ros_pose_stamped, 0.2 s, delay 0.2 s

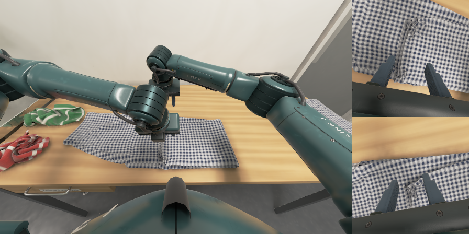R 540 38 962, 30 -4 -95, 1 -100 4, 45. L 379 44 955, 43 -3 -90, 1 -100 4, 56. Base. Head 0 43. Camera 112 0 1281, 73 0 -68, 0 -100 0
right_pose: {position: {x: 0.5403, y: 0.0384, z: 0.9616}, orientation: {x: 0.989, y: 0.006, z: 0.149, w: 0.019}}
right_gripper: {position: 0.0448}
left_pose: {position: {x: 0.3793, y: 0.0435, z: 0.9546}, orientation: {x: 0.976, y: 0.011, z: 0.218, w: 0.019}}
left_gripper: {position: 0.0561}
base: {forward: 0.0000, left: 0.0000, turn_left: 0.000}
head: {pan: 0.001, tilt: 0.752}

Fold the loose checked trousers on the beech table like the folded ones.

right_pose: {position: {x: 0.5406, y: 0.0387, z: 0.9614}, orientation: {x: 0.989, y: 0.006, z: 0.149, w: 0.020}}
left_pose: {position: {x: 0.3795, y: 0.0438, z: 0.9545}, orientation: {x: 0.976, y: 0.011, z: 0.218, w: 0.019}}
base: {forward: 0.0083, left: 0.0564, turn_left: 0.000}
